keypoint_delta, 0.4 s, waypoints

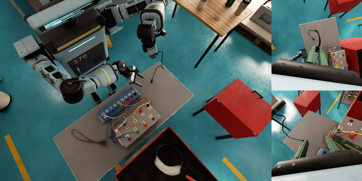R 55 902 450, 69 71 -11, -14 -2 -99, 58. L 120 720 536, 30 95 7, 24 0 -97, 11. Base. Camera 1149, 1 92 39, 100 -2 0

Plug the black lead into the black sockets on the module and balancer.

R500500500 L486464504523486471545486450 B500500500
